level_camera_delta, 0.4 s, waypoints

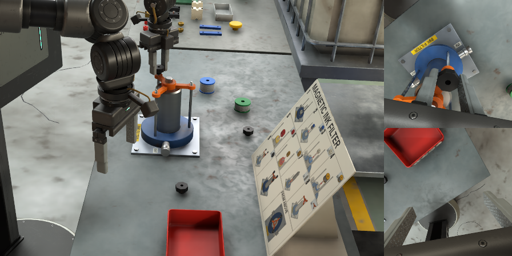R -118 663 962, 0 100 0, -39 0 -92, 110. L -60 746 1525, 0 100 0, 73 0 69, 32. Base. Camera 947, 3 53 85, 100 -5 0

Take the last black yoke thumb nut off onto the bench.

R500500500 L501498499500389500468 B500500500
